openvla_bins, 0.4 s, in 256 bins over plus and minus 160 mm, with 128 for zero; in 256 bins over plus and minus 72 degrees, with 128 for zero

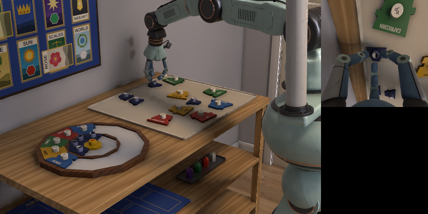R -27 -131 2085, -5 86 52, 36 50 -79, 30, tips 0 -23 146, 20 12 147, -20 11 146. Base. Camera 707, -1 -93 -37

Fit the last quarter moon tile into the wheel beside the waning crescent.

128 136 131 128 128 128 53 128 128 128 128 128 128 128 128 128 128 128 128
